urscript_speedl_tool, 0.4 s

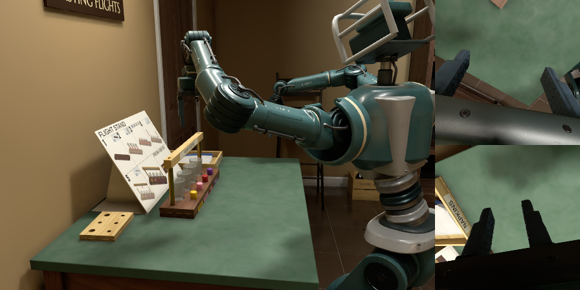R 205 350 1581, -30 95 7, 92 30 -25, 35. L -52 182 991, 0 100 0, 97 0 23, 88. Base. Camera 488, -1 25 97, 100 3 0

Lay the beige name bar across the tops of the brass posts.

halt
